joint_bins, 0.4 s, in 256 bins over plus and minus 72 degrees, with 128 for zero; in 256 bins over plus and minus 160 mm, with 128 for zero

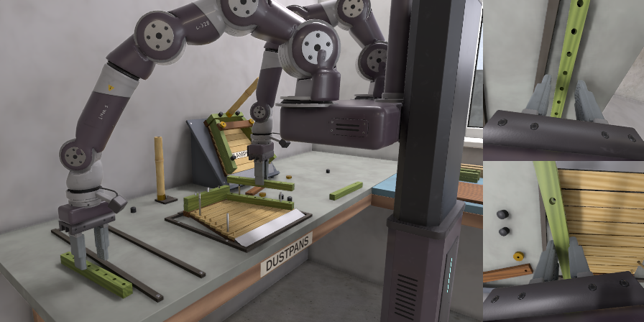R joints -28 28 59 80 1 13 13, 351 -35 101, -1 0 -100, -23 97 0, 21. L joints 48 60 39 51 0 30 -43, 364 531 45, 0 0 -100, -9 100 0, 39. Torso joints 824. Base. Camera -307 820 388, 64 -74 -20, -75 -66 0

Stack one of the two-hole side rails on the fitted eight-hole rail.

128 140 129 120 128 123 128 1 128 135 126 124 128 127 128 106 128 128 128 128
